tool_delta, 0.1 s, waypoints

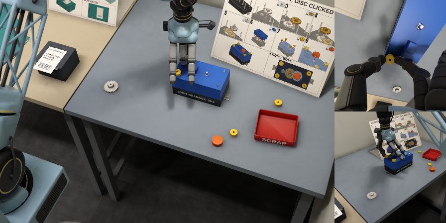R -15 1172 1101, 0 100 0, -9 0 -100, 19, tips 0 -23 176, 30 122 159, 0 20 178, -30 127 155. Base. Camera 1291, -5 80 59, 100 6 0

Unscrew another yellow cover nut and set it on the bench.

R501501500500500431486t500511496i500504496m500486495r500500500 B500500500
